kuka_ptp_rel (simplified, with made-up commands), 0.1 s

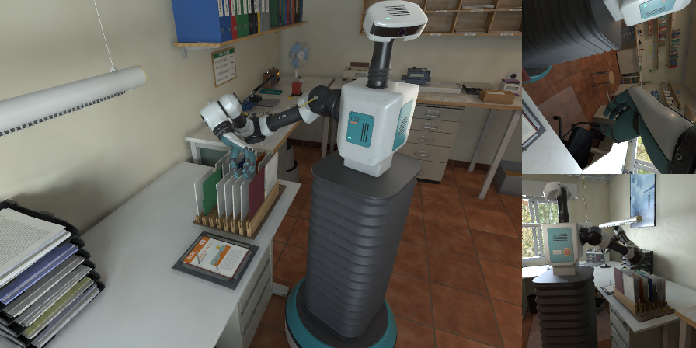R joints 27 56 122 113 -94 -87, 395 -228 383, 47 34 -82, -59 81 0, 14, tips 15 33 124, 21 61 126, 4 61 125, -13 61 122, -28 63 109. Torso joints 382. Base. Camera 912 397 864, -60 -62 -51, -70 71 -4

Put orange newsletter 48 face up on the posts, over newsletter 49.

PTP_REL {A1 -0.13, A2 0.32, A3 0.12, A4 0.20, A5 0.28, A6 -0.09}
GRIP(13.9)
SET_base({forward -1.6, left -0.5, turn_left -0.08})
